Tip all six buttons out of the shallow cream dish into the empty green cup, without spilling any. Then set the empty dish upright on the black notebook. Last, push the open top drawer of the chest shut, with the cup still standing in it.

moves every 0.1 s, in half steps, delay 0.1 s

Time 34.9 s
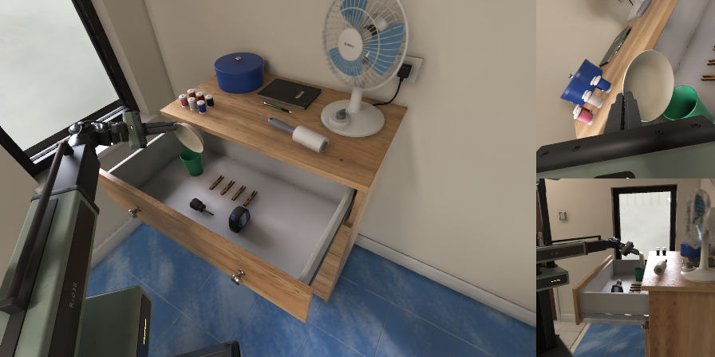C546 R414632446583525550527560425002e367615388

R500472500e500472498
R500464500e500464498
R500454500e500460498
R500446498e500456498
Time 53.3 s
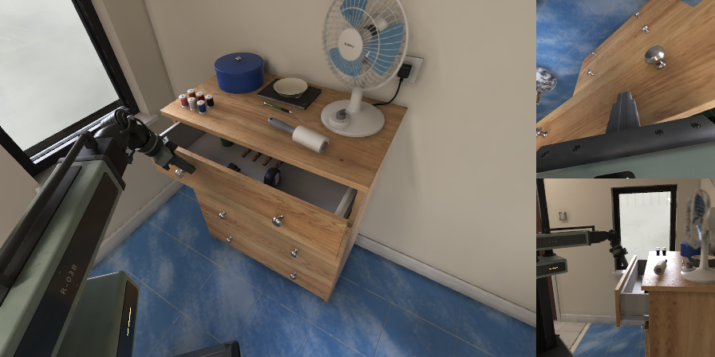C546 R431653413543586526445503584000e402596370

R530500582506462501500
R527500577506466501500
R522500571506468501500
R521500567506472501500
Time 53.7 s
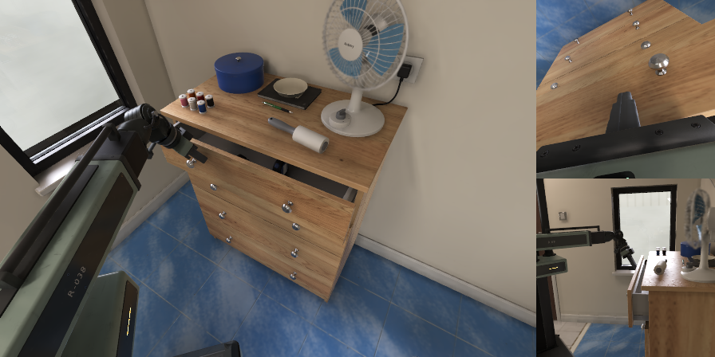C546 R438653425535587536427502568000e413596376

R518500562506476501500
R515500556506478501500
R518498548504484499500
R519498542504488499500
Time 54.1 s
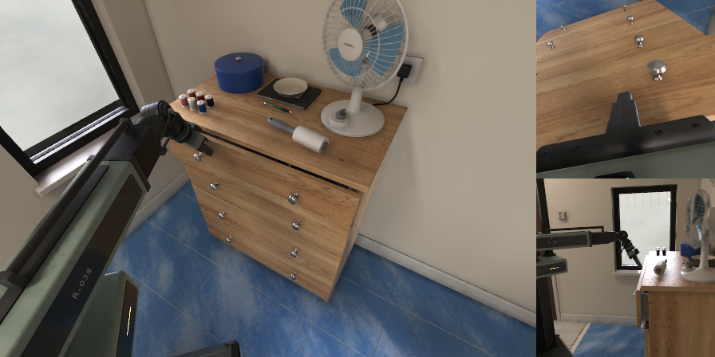C546 R442654434528586542417501556000e421596381

R516498538
R513498532
R510498527
hold
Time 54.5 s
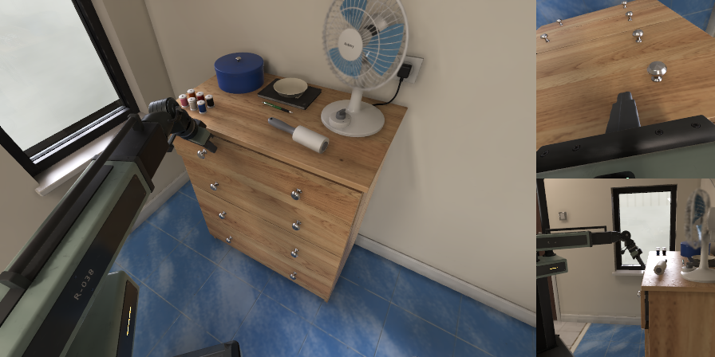C546 R444654438527587542415501553000e424596384

hold
hold
R505498521
R508498525
R510498527
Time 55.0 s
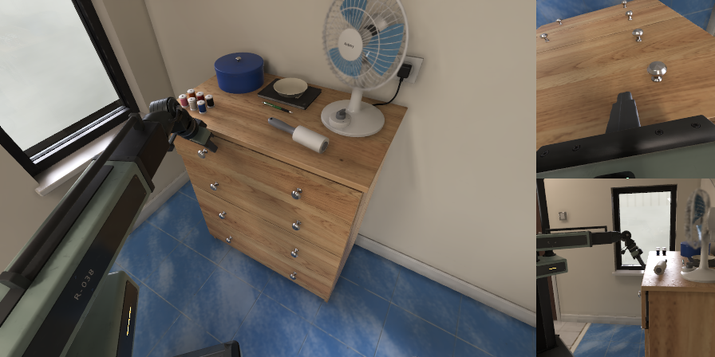C546 R444654438527587542415501553000e424596385

R508498525
R508498525
R508498525
R510498527
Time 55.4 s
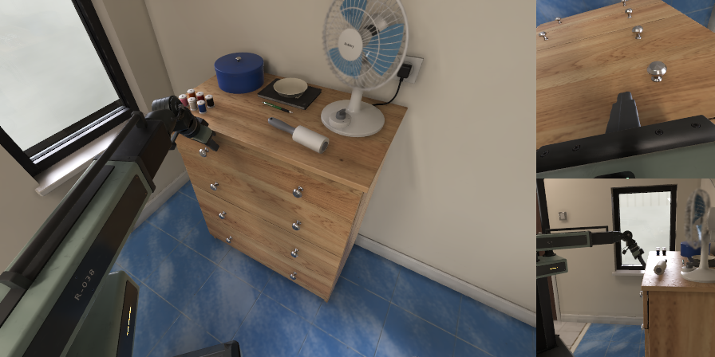C546 R446654440527587542415501553000e425596387

R510498525
R508498525
R511498529
R513498532
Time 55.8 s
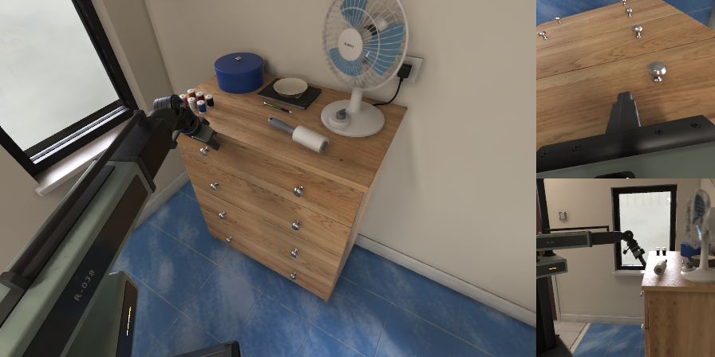C546 R446654441527587542415501553000e426596388

R501504504500500500500
hold
hold
hold
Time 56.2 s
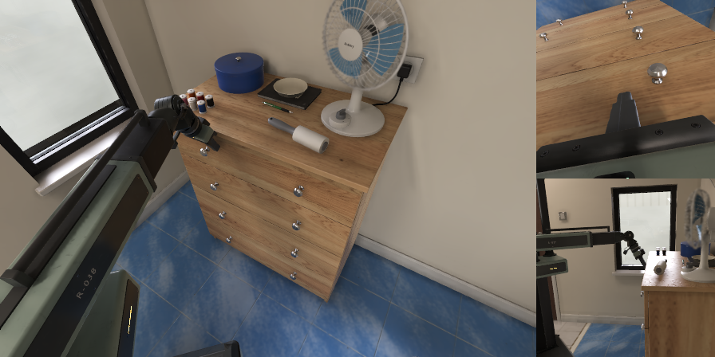C546 R446654441527587541415501553000e426596388

R503498504
hold
R500498498
R494498489
R484498474500500500540
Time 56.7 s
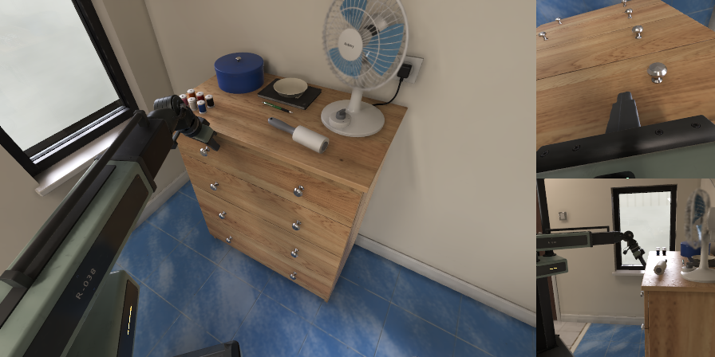C546 R446654440527587541415501553000e426596388

R473498460500500500540
R467500447500500500540
R459500436500500500540
R459500436500500500540
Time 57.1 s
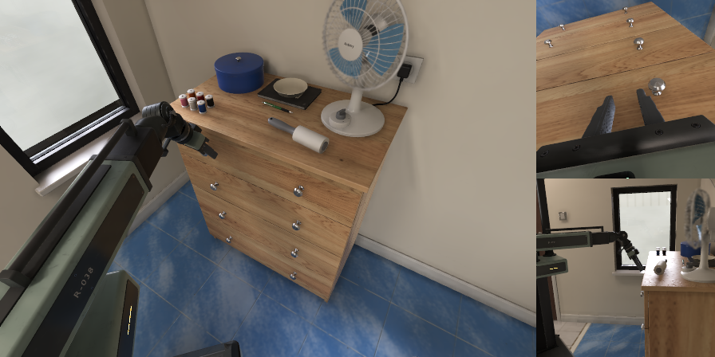C546 R440654431527587542415501553049e421596379

R464500443500500500540
R473500456500500500532
R481500469
R489500482
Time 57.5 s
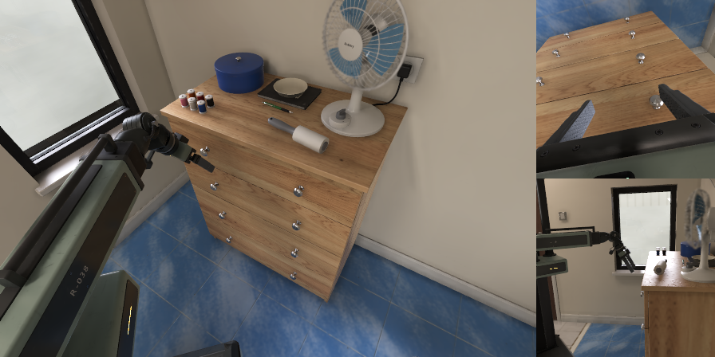C546 R433654419527587542415501553110e415596367

hold
hold
hold
R500500500
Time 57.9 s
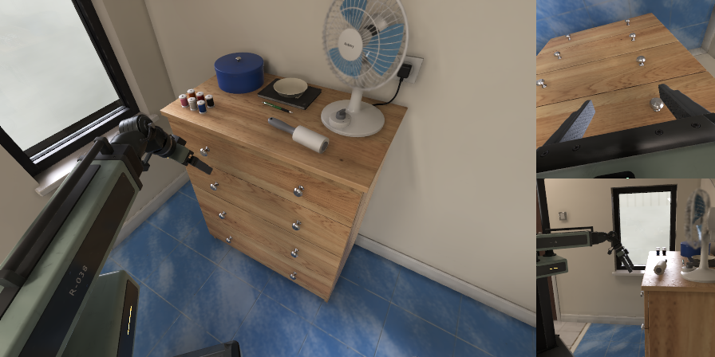C546 R432654418527587542415501553110e413596364

hold
hold
hold
hold
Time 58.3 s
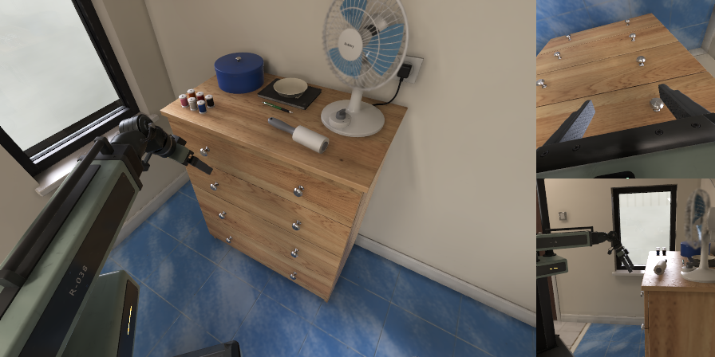C546 R432654418527587542415501553110e413596365

hold
hold
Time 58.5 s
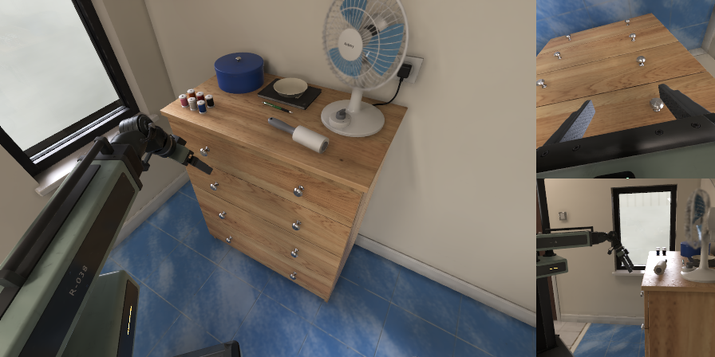C546 R432654418527587542415501553110e413596365

R500500500
done
